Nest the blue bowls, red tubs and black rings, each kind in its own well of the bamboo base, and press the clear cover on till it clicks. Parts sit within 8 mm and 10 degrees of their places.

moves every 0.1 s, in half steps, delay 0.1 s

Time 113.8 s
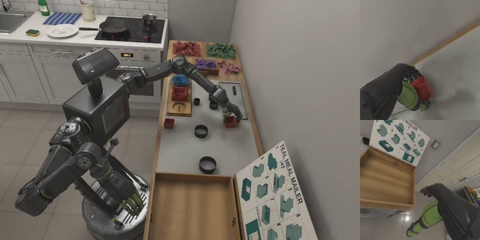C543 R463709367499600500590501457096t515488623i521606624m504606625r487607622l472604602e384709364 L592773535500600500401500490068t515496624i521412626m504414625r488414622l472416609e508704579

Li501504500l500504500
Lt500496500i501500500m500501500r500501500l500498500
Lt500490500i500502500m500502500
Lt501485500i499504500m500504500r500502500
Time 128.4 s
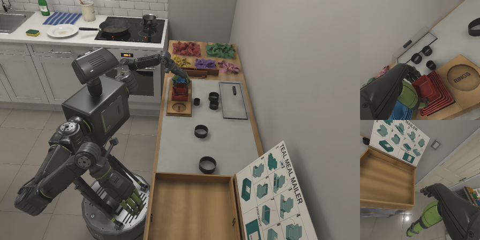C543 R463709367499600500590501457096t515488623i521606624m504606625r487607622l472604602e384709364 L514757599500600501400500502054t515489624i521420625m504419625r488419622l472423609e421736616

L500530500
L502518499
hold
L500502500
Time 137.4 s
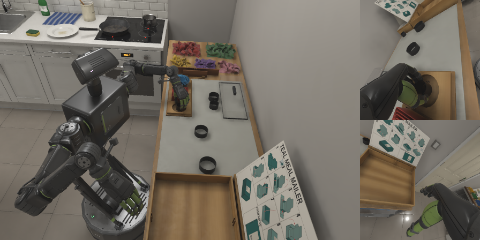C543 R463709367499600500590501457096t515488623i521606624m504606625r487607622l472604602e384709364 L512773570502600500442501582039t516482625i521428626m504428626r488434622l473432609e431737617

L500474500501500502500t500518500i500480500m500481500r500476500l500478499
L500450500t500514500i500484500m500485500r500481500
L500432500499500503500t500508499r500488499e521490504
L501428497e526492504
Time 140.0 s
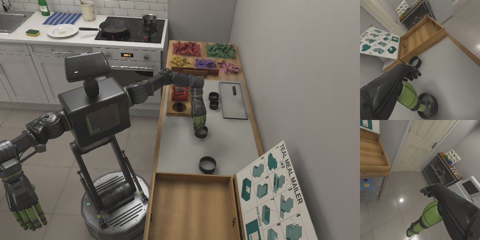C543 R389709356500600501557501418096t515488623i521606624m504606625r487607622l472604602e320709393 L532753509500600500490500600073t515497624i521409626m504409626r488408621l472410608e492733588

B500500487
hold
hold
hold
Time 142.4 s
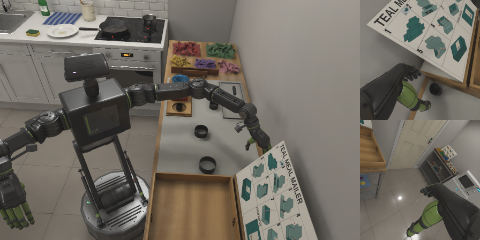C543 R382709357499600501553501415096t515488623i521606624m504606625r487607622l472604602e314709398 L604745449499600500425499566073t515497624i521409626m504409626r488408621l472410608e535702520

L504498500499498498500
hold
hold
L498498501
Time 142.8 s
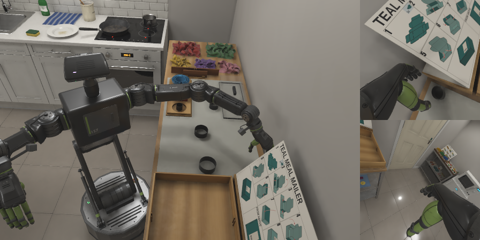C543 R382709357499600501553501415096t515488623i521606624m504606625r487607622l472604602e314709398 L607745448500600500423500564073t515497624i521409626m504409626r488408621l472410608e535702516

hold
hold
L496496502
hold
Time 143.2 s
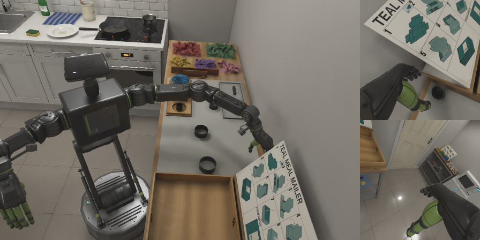C543 R382709357499600501553501415096t515488623i521606624m504606625r487607622l472604602e314709398 L607745448500600500423500564073t515497624i521409626m504409626r488408621l472410608e535702516

hold
hold
L496512500t500497500i500504500m500503500r500504500l500500501
L493532499t500495500i500502500m500501499
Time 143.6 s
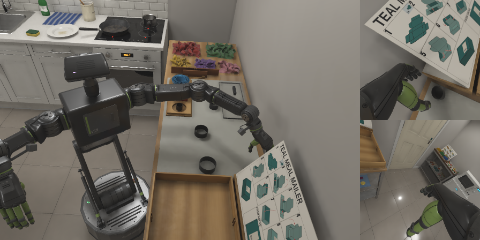C543 R382709357499600501553501415096t515488623i521606624m504606625r487607622l472604602e314709398 L607745448500600500423500564073t515497624i521409626m504409626r488408621l472410608e535702517

L494560501t500497500i500503500m500503500
L496582502t500495500
L498590501t500501500e500526500
L498582501t500501500
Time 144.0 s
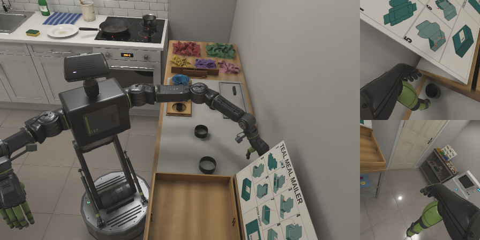C543 R382709357499600501553501415096t515488623i521606624m504606625r487607622l472604602e314709398 L606760447500600500423500564065t515492624i521412626m504412626r488412621l472410609e535707518

L498566501
L498550501499500498500
L498534501
L496518502
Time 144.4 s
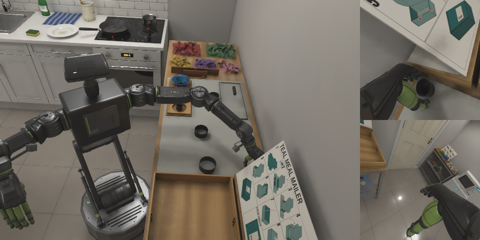C543 R382709357499600501553501415096t515488623i521606624m504606625r487607622l472604602e314709397 L606774447500600500423500564066t515494624i521412626m504412626r488412621l472410609e535712517

L496506502
L498500501
hold
hold
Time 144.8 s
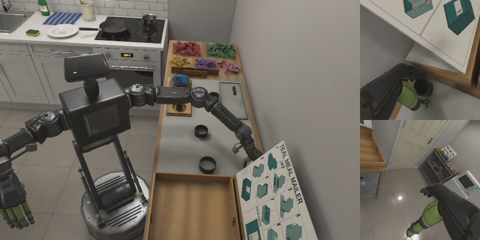C543 R382709357499600501553501415096t515488623i521606624m504606625r487607622l472604602e314709397 L606776448500600500423500564066t515494624i521412626m504412626r488412621l472410609e535713517

Lt500495500i500504500m500505500r500505500l500506500
hold
Lt500495500i500504500m500505500r500505500l500505500
Lt500495500i500505500m500505500r500505500l500505500
Lt500496500m500505500r500505500l500506500
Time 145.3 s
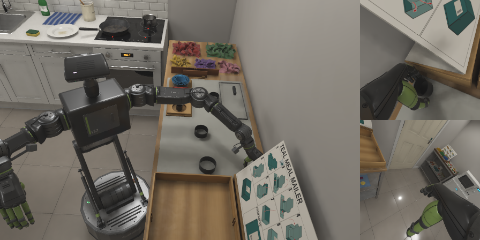C543 R382709357499600501553501415096t515488623i521606624m504606625r487607622l472604602e314709397 L606776447500600500423500564058t515489624i521416626m504417626r488417621l472416609e535713517

Lt500496500i500505500m500506500r500505500
Lt500496500i500505500m500506500r500505500l500505500
Lt500496500i500505500m500506500r500505500l500506500
Lt500501500i500506500m500500499r500505500l500506500
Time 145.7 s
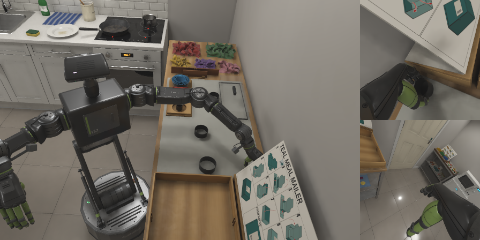C543 R382709357499600501553501415096t515488623i521606624m504606625r487607622l472604602e314709397 L606776447500600500423500564048t515485624i521421626m504423626r488423621l472422609e535713517

Lt500496500i500502500m500501499r500504500l500502500
Lt500490499i500503499m500502499
Lt501484498i499505499m500504499
Lt501486498
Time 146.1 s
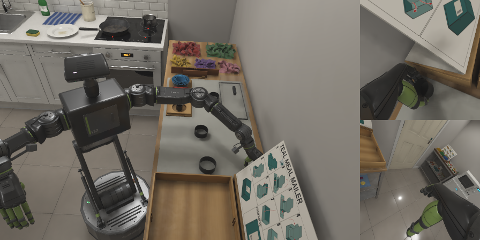C543 R382709357499600501553501415096t515488623i521606624m504606625r487607622l472604602e314709397 L606776447500600500423500564046t515485624i521423625m504424625r488428621l472427609e535713517

Lt501486498i499508499m500506499r500502500l500501500
Lt501487498
hold
Lt500487498i500508499
L498494501
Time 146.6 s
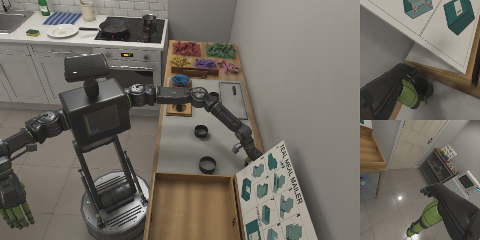C543 R382709357499600501553501415096t515488623i521606624m504606625r487607622l472604602e314709397 L606776447500600500423500564045t515484624i521423625m504424625r488430621l472428609e535713517

L498478501
L498454501
L497424503
L492406506500502500500
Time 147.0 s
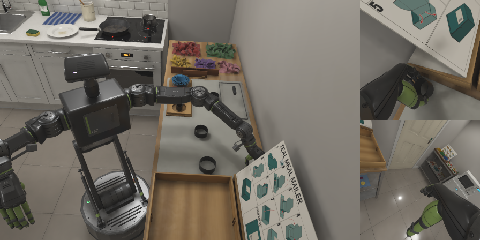C543 R382709357499600501553501415096t515488623i521606624m504606625r487607622l472604602e314709397 L606770447500600500423500564045t515484624i521423625m504424625r488430621l472428609e535712518

L473418512500510500500
L452442521500520500500e497478552
L432460530501528502500
L415470535501536502500
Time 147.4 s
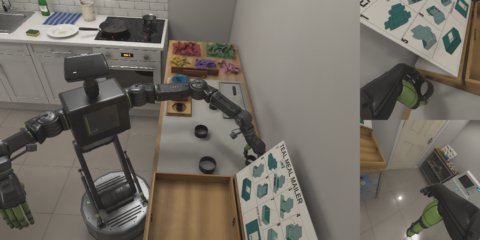C543 R382709357499600501553501415096t515488623i521606624m504606625r487607622l472604602e314709398 L599754450501600500430500571045t515484624i521423625m504424625r488430621l472428609e535706525

L406478539500540500500
L406478539500540500500
L407480537501540502500
L407484537501540502500
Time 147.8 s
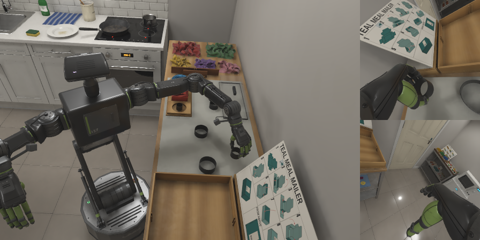C543 R382709357499600501553501415096t515488623i521606624m504606625r487607622l472604602e314709398 L580750458501600500453501588045t515484624i521423625m504424625r488430621l472428609e531708543

L407486537501540502500
L406488539501538502500
L406488539499540503500
L406490539499540503500
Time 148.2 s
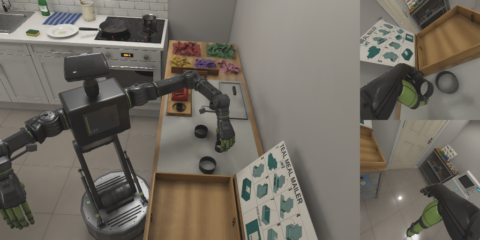C543 R382709357499600501553501415096t515488623i521606624m504606625r487607622l472604602e314709397 L560747466501600500480500598045t515484624i521423625m504424625r488430621l472428609e526712555

L407492537501540502500
L407496537501540502500e473524534
L407498537501540502500
L407500537500540500500
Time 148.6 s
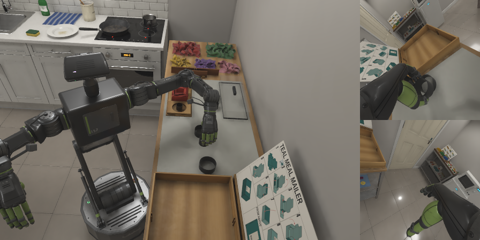C543 R382709357499600501553501415096t515488623i521606624m504606625r487607622l472604602e314709398 L540746474500600500510500600045t515484624i521423625m504424625r488430621l472428609e520717564

L408502538500540500500
L408504538501538502500
L411506537501538502500
L419506534501536502500
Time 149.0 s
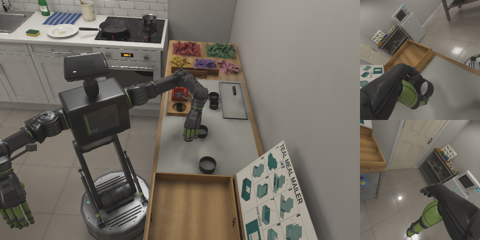C543 R382709357499600501553501415096t515488623i521606624m504606625r487607622l472604602e314709398 L521747482501600500538500593045t515484624i521423625m504424625r488430621l472428609e514721571

L439504525501526502500
L461504515501516502500e492512506
L481502506501508502500
hold
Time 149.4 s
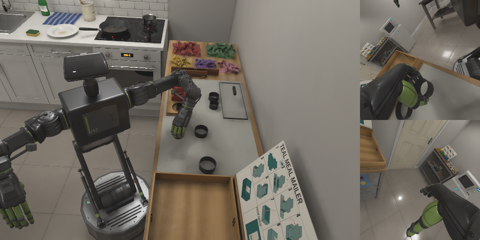C543 R382709357499600501553501415096t515488623i521606624m504606625r487607622l472604602e314709398 L509748487500600499553500585045t515484624i521423625m504424625r488430621l472428609e511724574

hold
hold
hold
hold
B495503500
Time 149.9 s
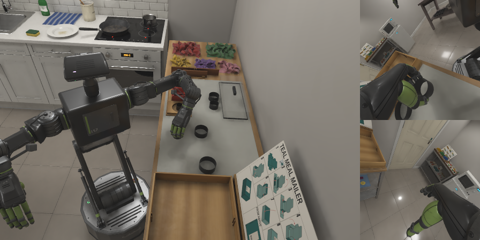C543 R382709357499600501553501415096t515488623i521606624m504606625r487607622l472604602e314709398 L509748487500600500553500585045t515484624i521423625m504424625r488430621l472428609e511724574

B487509500
B477515500
L499498513 B468521500
B460526500
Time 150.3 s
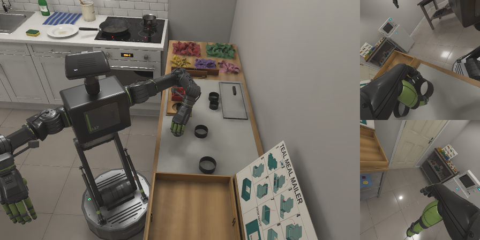C543 R382709364499600501553501415096t515488623i521606624m504606625r487607622l472604602e314709404 L509748494500600501553500585045t515484624i521423625m504424625r488430621l472428609e511724580

B454531500
B450534501
B446536501
B445536500
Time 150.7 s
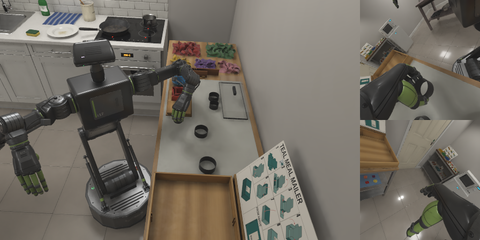C543 R383709390500600501553501415096t515488623i521606624m504606625r487607622l472604602e315709427 L510748520500600500553500585045t515484624i521423625m504424625r488430621l472428609e511724604

B445537500
B446536500
Lt499487498m501507498 B449533500
B454530500
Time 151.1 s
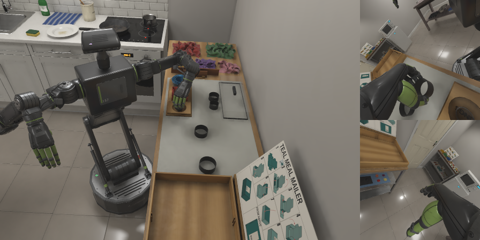C543 R385708418499600501553501415096t515488623i521606624m504606625r487607622l472604602e316709455 L511748548500600500553500585045t515484624i521423625m504424625r488430621l472428609e513724632

B461526501
B468521501
B476516500
B486510500
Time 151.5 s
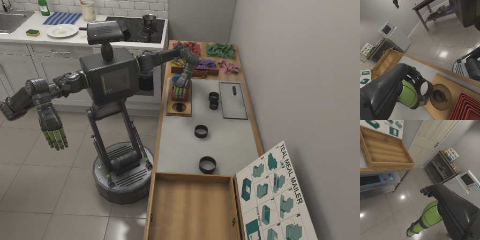C543 R385708438499600500553500415096t515488623i521606624m504606625r487607622l472604602e317709476 L512748568500600499553501585045t514484624i521423625m504424625r488430621l472428609e513724653

hold
hold
hold
hold
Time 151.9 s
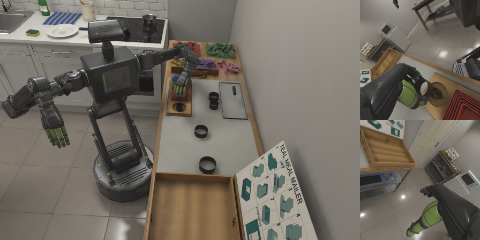C543 R386709440499600501553501415096t515488623i521606624m504606625r487607622l472604602e317709480 L512748570500600500553500585045t514484624i521423625m504424625r488430621l472428609e514724657

Lt501487498
hold
hold
hold
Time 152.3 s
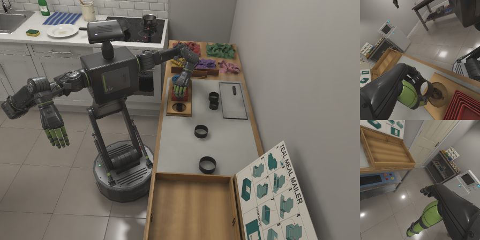C543 R386709440499600501553501415096t515488623i521606624m504606625r487607622l472604602e317709480 L512748570500600500553500585045t514484624i521423625m504424625r488430621l472428609e513724658

hold
L500512500
L501528502
L504546505
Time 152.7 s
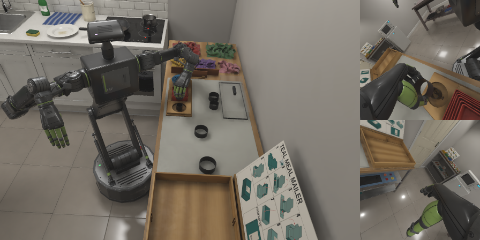C543 R386709440499600501553501415096t515488623i521606624m504606625r487607622l472604602e317709480 L512750570500600500553500585045t514484624i521423625m504424625r488430621l472428609e513724658

L504558505
L503548503t502487498m500506499
L501530502
L501514502
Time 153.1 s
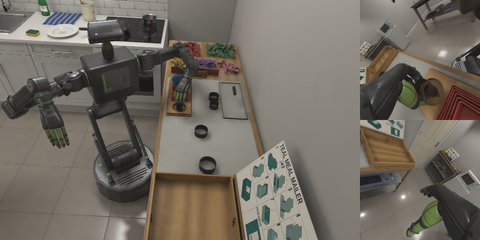C543 R386709440499600501553501415096t515488623i521606624m504606625r487607622l472604602e317709480 L513760571500600500553500585045t515484624i521423625m504424625r488430621l472428609e510724660

hold
hold
hold
L498506496
L498516495499500498500e501506497
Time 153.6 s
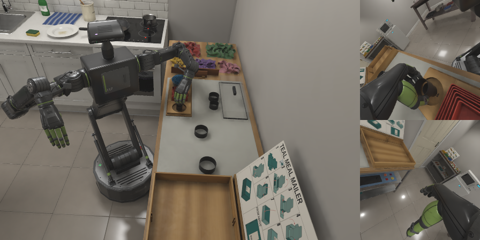C543 R386709440499600501553501415096t515488623i521606624m504606625r487607622l472604602e317709480 L513762571500600500553500585045t516484624i521423625m504424625r488430621l472428609e509725661

L498528496
L500538500497500499500
L500538500
L500530500498500501500
